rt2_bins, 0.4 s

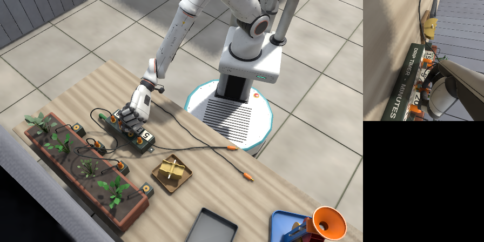R 643 -454 74, 50 -72 -48, 83 55 5, 0, tips 22 51 155, 26 80 158, 9 65 88, -14 61 79, -31 59 72. Base. Camera 1199 -40 1086, -53 -13 -83, -26 96 1

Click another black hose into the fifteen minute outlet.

0 128 128 123 128 128 128 255 128 131 127 129 125 126 128 127 129 128 128 128 128 128 128 128 128 128
